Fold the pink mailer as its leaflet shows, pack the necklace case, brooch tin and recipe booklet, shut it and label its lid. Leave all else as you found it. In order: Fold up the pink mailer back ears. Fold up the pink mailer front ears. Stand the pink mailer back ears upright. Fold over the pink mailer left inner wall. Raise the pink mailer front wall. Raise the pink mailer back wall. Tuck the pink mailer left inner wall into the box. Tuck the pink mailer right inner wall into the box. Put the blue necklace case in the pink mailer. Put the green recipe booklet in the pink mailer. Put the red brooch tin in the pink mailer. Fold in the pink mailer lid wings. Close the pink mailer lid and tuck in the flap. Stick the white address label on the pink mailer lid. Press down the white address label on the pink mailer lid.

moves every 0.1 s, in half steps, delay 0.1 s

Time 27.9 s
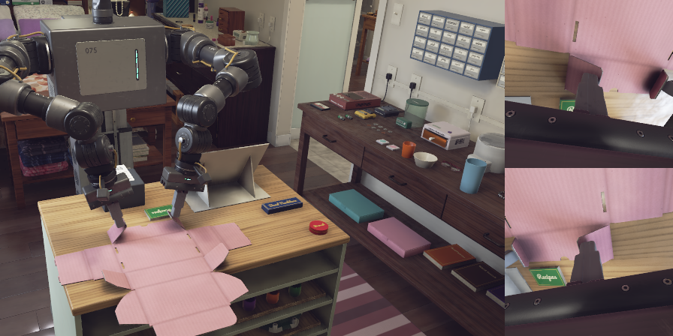C525 R427676535522597505413522456000e360587544 L464677554483597486412478459000e509590619

R453486470492502510500 L555488522502500488500
R453492460490502504500e420488491 L567492516496498490500
R464496433484502501500 L584496491490498486500
R481498407476502501500 L591498461485498481500
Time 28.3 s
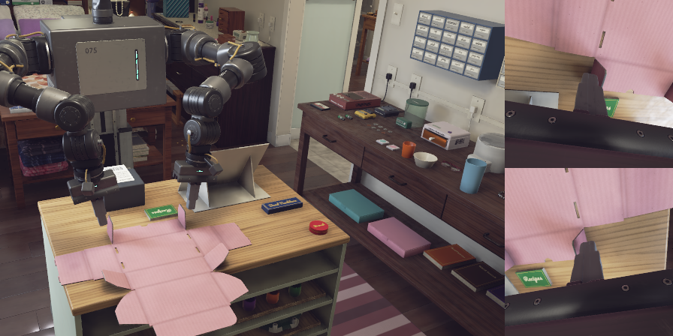C525 R417673528517598498411515456000e355583543 L476674557491599485410486458000e514587623

R496502386470502501500 L594502435483496477500
R510504380468504501500 L591506419481496477500
R526506383470504499500 L579508409481498477500
R536508391472502499500 L569508407481498479500
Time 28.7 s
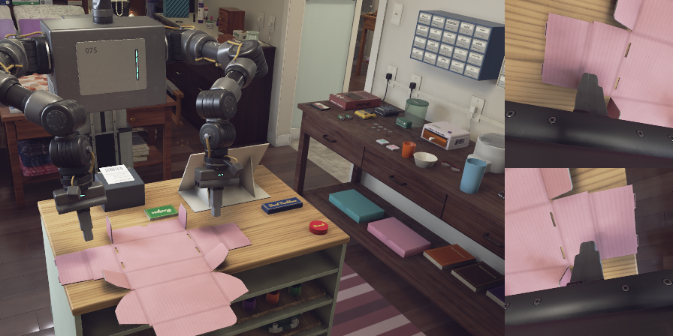C525 R416673505517596478410506456000e359585544 L494674543507596474410495457000e510588620

R539508407476502501500 L551508418483498483500
R533508427480502501500 L540508433487498484500
R526506451486502500500 L526508455492498488500
R517504469490502500500 L515506473494498492500
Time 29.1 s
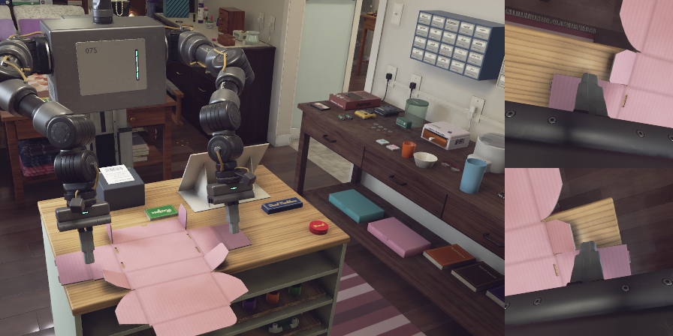C525 R422674488516592465410500457000e368588545 L504675528518592466410501456000e501593614

R509502486
hold
R504502502
hold
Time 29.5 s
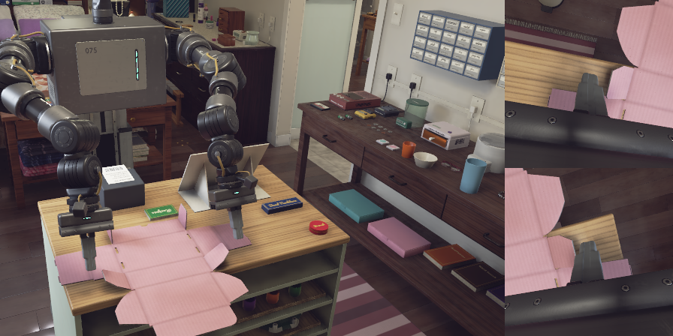C525 R424675484516591461409498458000e371590546 L506675524521591463411503455000e497595612

hold
hold
hold
L502502506
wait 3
R504514500 L500514502500502500500
R506528500500502500500 L500528498
